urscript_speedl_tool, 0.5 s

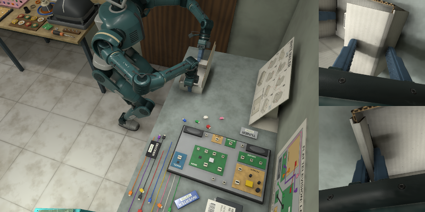R 103 1131 919, 0 100 0, 35 0 94, 8. L 173 1081 1108, -21 79 -57, 28 61 74, 52. Base. Camera 1876, -6 81 58, 100 7 0

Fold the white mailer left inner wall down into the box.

speedl(in_tool([0.000, 0.000, 0.000, 0.00, 0.00, 0.00]), a=5) # right
rq_move(255) # right
speedl(in_tool([0.000, 0.007, 0.031, -0.57, 0.00, 0.00]), a=5) # left
rq_move(134) # left
set_base([0.000, 0.000, 0.000])
